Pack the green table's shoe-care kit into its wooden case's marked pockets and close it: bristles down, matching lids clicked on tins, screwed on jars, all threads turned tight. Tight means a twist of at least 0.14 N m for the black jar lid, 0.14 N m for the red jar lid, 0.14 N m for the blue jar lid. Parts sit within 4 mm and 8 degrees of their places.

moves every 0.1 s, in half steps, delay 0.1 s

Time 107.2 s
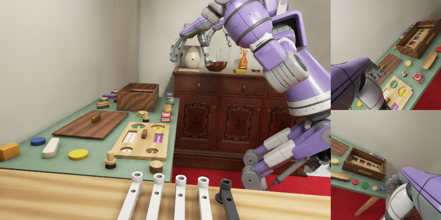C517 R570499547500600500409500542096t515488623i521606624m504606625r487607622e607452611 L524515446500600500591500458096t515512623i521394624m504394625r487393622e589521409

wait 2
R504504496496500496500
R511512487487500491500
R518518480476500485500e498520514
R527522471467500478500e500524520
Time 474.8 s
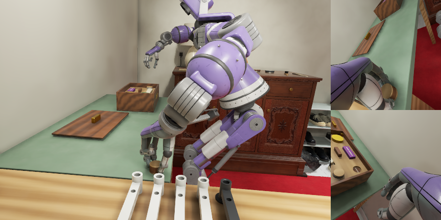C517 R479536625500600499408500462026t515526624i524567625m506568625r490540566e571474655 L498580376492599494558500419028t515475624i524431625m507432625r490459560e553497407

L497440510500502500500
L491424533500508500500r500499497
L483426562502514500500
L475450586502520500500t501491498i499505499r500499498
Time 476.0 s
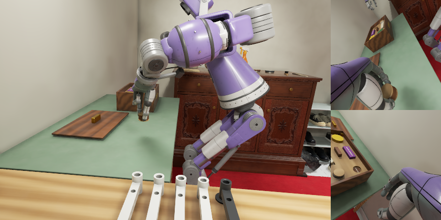C517 R479536625500600499408500462026t515526624i524567625m506568625r490540566e571474655 L484560429489599500523502403028t515475624i524431625m506432625r490457557e560490408

L469490609502524502500t501490498i499505499m500504499
L469490609504522502500t501488498i499506499r500499500
L469490607504522500500m499505499r500499498
L469490609502524500500i499507499
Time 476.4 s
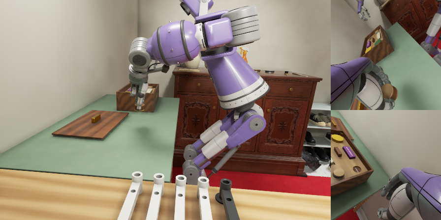C517 R479536625500600499408500462026t515526624i524567625m506568625r490540566e571474655 L478558449489599503509504400027t515474624i524431625m507433625r490458558e552491407

L467490613502524502500i499507498
L469490609502522502500t501492498i499506499m500503499
L471490611504524502500t501494499i499504499m501502499
L471490611504524502500t501495499m501501499
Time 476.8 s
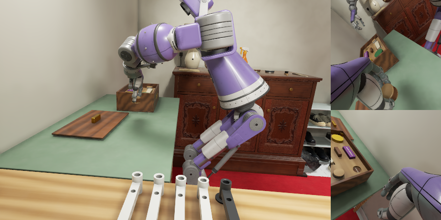C517 R479536625500600499408500462026t515526624i524567625m506568625r490540566e571474655 L472556472489599505491505400027t515474624i524431626m506433625r490457556e535495408

L473490611502524502500r500500501e398514531
L475488610502524500500t500495499r500501502
L479488610502526500500t500492499i500505499m500503500
L483488614504530500500t501490498i499506499r500500499
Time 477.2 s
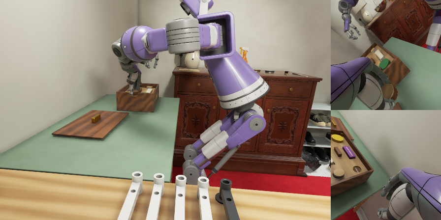C517 R479536625500600499408500462026t515526624i524567625m506568625r490540566e571474655 L467554496491599509473506404028t515475625i524431626m507433625r490458558e514499414

L485488610504532500500m500504499
L487486613504534500500t501493498i499505499m500503499e402510582
L489486615504534500500t501495499i500504499m500502499e409504590
L489486615504532500500t501496499i500503499m500501499r500500501e418502595
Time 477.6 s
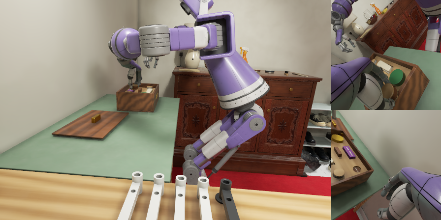C517 R479536625500600499408500462026t515526624i524567625m506568625r490540566e571474655 L464551522494599513449509414028t515475624i524431626m507433625r490458556e488502434

L491486615502532500500t501496499r500501502e426506602
L491486613502532500500t501495499i499504499r500501503e433504614
L491486613504532500500t501490498i499506499m500503499r500500501e444502619
L491486613504532500500t501489497i499507498m500504499r500499499e454502624
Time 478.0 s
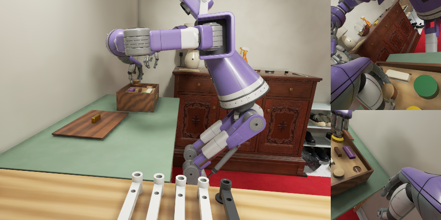C517 R479536625500600499408500462026t515526624i524567625m506568625r490540566e571474655 L463549543498599515433510427028t515475624i524431625m507433625r490458559e477502451

L491486613504532500500t501489497r500499498e465500631
L491488615502534500500m500504499r500499498e476496644
L491492613502534500500t501489498i499507499e490496649
L494508593504528502500e502502626
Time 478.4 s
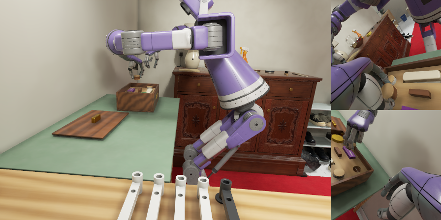C517 R479536625500600500408500462026t515526624i524567625m506568625r490540566e571474655 L461546570504598517415513448027t515474624i524431625m507433625r490457557e469502488

L496526571504522502500
L496542545502514502500
L496552526
L497556510t501491498i499506498r500500499
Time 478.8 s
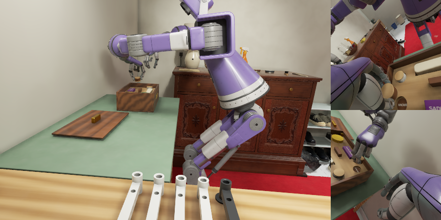C517 R479536625500600499408500462026t515526624i524567625m506568625r490540566e571474655 L461552581506598518410514458027t515474624i524431626m507433625r490457556e471504502

L500550504t501492498m500503499
L500532500i499505499
Lt501490498i499507499
Lt501489498m499504499
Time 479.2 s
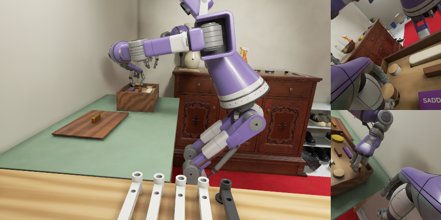C517 R479536625500600499408500462026t515526624i524567625m506568625r490540566e571474655 L460561582506598518410513458027t515475624i524431625m507433625r490457556e473510505

hold
Li499507498
Lt501491498i499506498m500503499
L500500500496500500500t500493499i499505499m501502500r500500501
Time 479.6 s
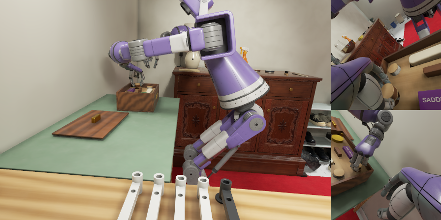C517 R479536625500600499408500462026t515526624i524567625m506568625r490540566e571474655 L460561581506598518410513458027t515474624i524431625m506433625r490457556e473510505

L498502502490500503500t500494499i499504499m501501500
L496502502488500503500t500493498i499505499m500502499
L496504502488502503500t501494499m500502499r500501501
L496506500490502503500t501495499i500504499r500501502
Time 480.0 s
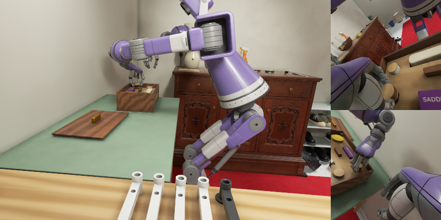C517 R479536625500600499408500462026t515526624i524567625m506568625r490540566e571474655 L460561581504599511410508458028t515475624i523431625m506433625r490457557e474508509

L498508500t501492498i499506498
Lt501489498i499507499m500503499r500499500
L500504498m500504499r500499498
L502502496t501488498
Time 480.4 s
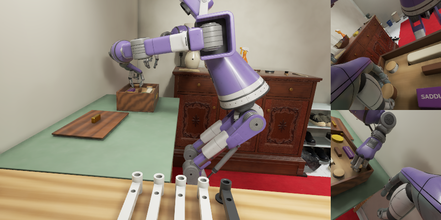C517 R479536625500600499408500462026t515526624i524567625m506568625r490540566e571474655 L459562581503600509409507458027t515474624i524431625m506433625r490457558e474508511

L500502494t501490498i499507498
Lt502493498i499506498m500503499
L500504498t502495499i500505499m500502499
L500506500498500500500t502496499i500504499r500501502
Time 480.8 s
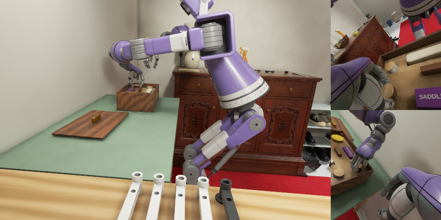C517 R479536625500600499408500462026t515526624i524567625m506568625r490540566e571474655 L459562581503600509409507458027t515474624i524431625m507433625r490457556e474508510

L500506502494500500500t502493499i499505499
L500506504490500501500t502489498i499507498m500504499r500500501
L500506506488500501500r500499499
L500506506486500499500t502488497i499507498
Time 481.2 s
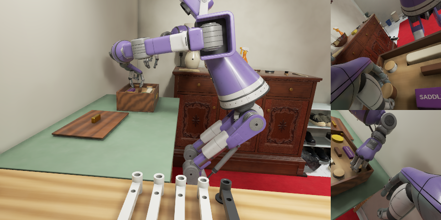C517 R479536625500600499408500462026t515526624i524567625m506568625r490540566e571474655 L459563581503600505410504458027t515475624i524432625m507433625r490457558e475508512

L500504506484500501500
L500504506488500501500
hold
hold
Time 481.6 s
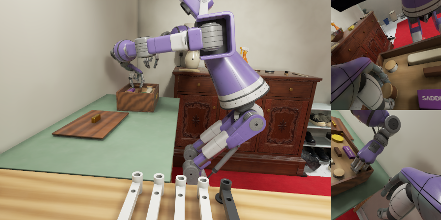C517 R479536625500600499408500462026t515526624i524567625m506568625r490540566e571474655 L459563582503600496410500457027t515474624i524431625m507433625r490457557e478506520

hold
L500500502508500501500
L498496502516500503500e483498459
L498496500522500504500
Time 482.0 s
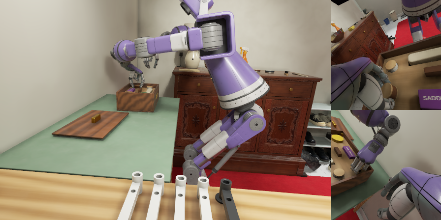C517 R479536625500600499408500462026t515526624i524567625m506568625r490540566e571474655 L459563582502600501410502457027t516474624i524431625m507433625r490457557e476507516

L498498500522500504500
L500504500518500503500
L500506498512500501500
L500504498508498501500
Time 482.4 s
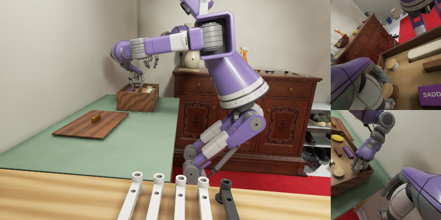C517 R479536625500600499408500462026t515526624i524567625m506568625r490540566e571474655 L459563583499599513409505458027t516474624i524431625m507433625r490457557e474508509

hold
hold
Lt501489498i499508499m500505499r500500499
hold
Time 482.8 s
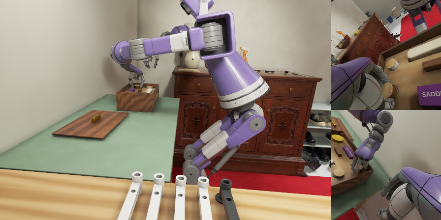C517 R479536625500600499408500462026t515526624i524567625m506568625r490540566e571474655 L459563582499599515410505457027t516474624i524431625m507433625r490457557e473509506

L502502500
L504502500
Lt500492498i499506498m500503498
L502504500500502498500t501494499i499504499m500501499
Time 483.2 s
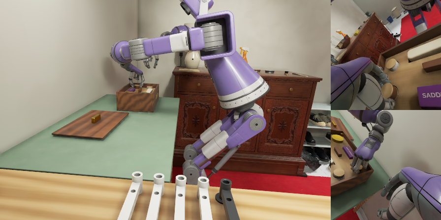C517 R479536625500600499408500462026t515526624i524567625m506568625r490540566e571474655 L459563582499599515410505457027t515475624i524432626m507433625r490457556e473509506

Lt501495499r500501502
Lt501493499r500501503
Lt502489498i499507499m499504499r500501502
Lt502488498r500500499
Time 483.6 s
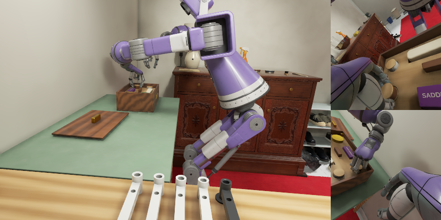C517 R479536625500600499408500462026t515526624i524567625m506568625r490540566e571474655 L460563582499599515410506458028t515475624i524431625m507433625r490458558e473509506

Lt501491498i499505499m500503499
L502502500500498500500t500497500i500502500m501501500r500499500
L502500500t500501500i500499500m501499500r500500501
L500500500t500502500i500498500m500498500
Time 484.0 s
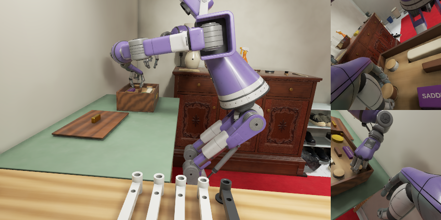C517 R479536625500600499408500462026t515526624i524567625m506568625r490540566e571474655 L460563582499599515410505457029t514476625i524431626m507433625r490457558e473509506

L498500500500502498500t500502500i500498500m500497500
L500498500t500503500i500497500m500497500
Lt500506500i500495500m500494500r500501501
Lt501506500i500495500m500494500r500501504
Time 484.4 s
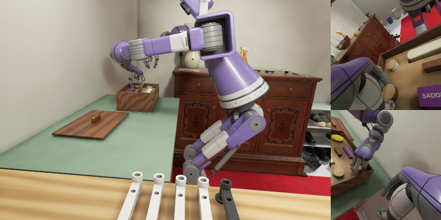C517 R479536625500600499408500462026t515526624i524567625m506568625r490540566e571474655 L460563582500599515410506458036t514479625i524427626m507428625r490458558e473509506

Lr500501505
Lt500501500r500501505
Lr500501504
L500494500t500495500i500505499m500503500r500501503
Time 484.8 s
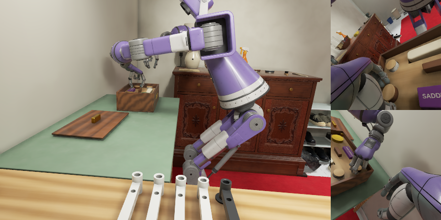C517 R479536625500600499408500462026t515526624i524567625m506568625r490540566e571474655 L460563582500599515410506458044t515483625i524424626m507424625r490459564e473509506

L500468494t500494500i500507499m500509500r500500502
L497444484500494500500t500494500m500505500
L488446453498472500500t500495500i500505500m500505500e479466415
L481466419498446498500t500495500i500504500m500504500
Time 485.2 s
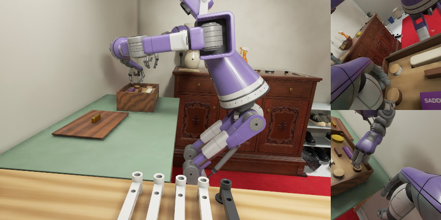C517 R479536625500600499408500462026t515526624i524567625m506568625r490540566e571474655 L459555580499599515411506455031t515477625i524430625m507431625r490460566e472506503

L477484396498432496500t500499500i500499500m500501500
L479494389500430494500t500494499i500502500m499503499r500500499e511490341
L479498389500430494500t500498500m500501500r499500500e526484349
L477500390500430496500t500497499i500501500m500502500r500500499e539480360
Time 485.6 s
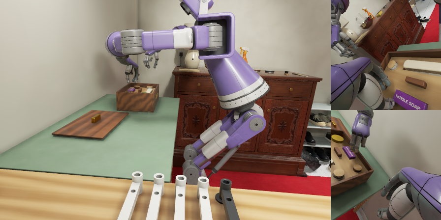C517 R479536625500600499408500462026t515526624i524567625m506568625r490540566e571474655 L454552559494599512442506419024t515472624i524433625m506434625r490460566e470502473

L477500388498430496500t501494498i499503499m500503499r500500498e548478374
L477500390498432496500t500501500i500501500m500500501r501500500e555476387
L477500388498430496500m500499501r500500501e560474399
L477500390498430496500e565474408
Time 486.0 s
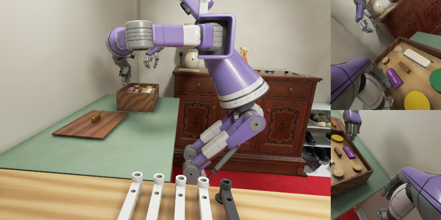C517 R479536625500600499408500462026t515526624i524567625m506568625r490540566e571474655 L449552535491599507489506401019t515469624i524435625m506435625r490460565e479497446

L477500392500432496500e567482418
L475500392502432496500e568490428
L475500390504432496500e571494436
L475500390502430496500
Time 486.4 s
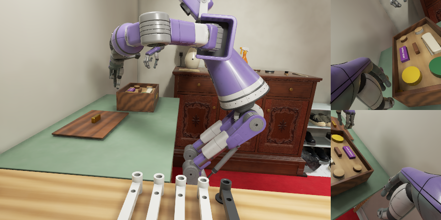C517 R479536625500600499408500462026t515526624i524567625m506568625r490540566e571475655 L444552512492600503538506408022t515472624i524435625m506434626r490460566e493494428

L475500390502430496500
L477500390502430496500
L477500390502430496500
L475502388502428496500
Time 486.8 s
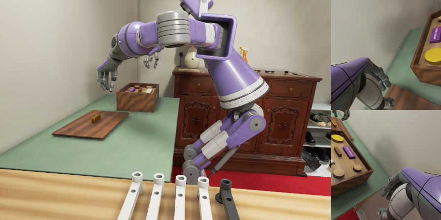C517 R479536625500600499408500462026t515526624i524567625m506568625r490540566e571474655 L439552489493600502578506438022t515472624i524435625m506434626r490460566e507494418

L475502390502430498500
L475506398502434498500e527498488
L484522427502454498500
L491536463500476498500
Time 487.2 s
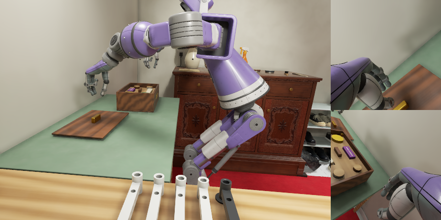C517 R479536625500600499408500462026t515526624i524567625m506568625r490540566e571474655 L433553467495600501598505482022t515472624i524435625m506434626r490460566e516495413

L497530488
hold
L500502500
hold
L500504500
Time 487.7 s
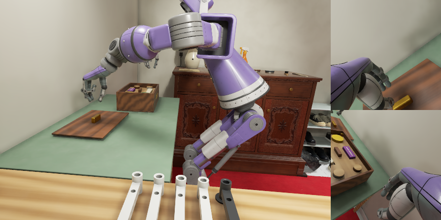C517 R479536625500600499408500462026t515526624i524567625m506568625r490540566e571474655 L433558464495600500599505487022t515472624i524435625m506434626r490460566e516495413

L498520500
L498538500
L500548500
L500548500
